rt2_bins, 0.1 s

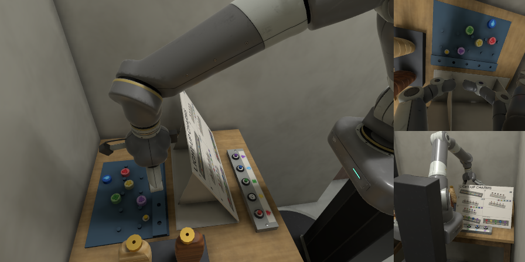R 678 87 991, 3 -13 -99, 33 -93 14, 12, tips 0 -19 158, 30 125 157, 0 16 160, -30 125 157. Base. Camera 559 451 1451, 2 -77 -64, -100 -6 4

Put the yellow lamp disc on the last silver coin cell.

0 133 135 111 128 128 128 234 128 128 128 128 128 128 128 128 128 128 128 128 128 128 128
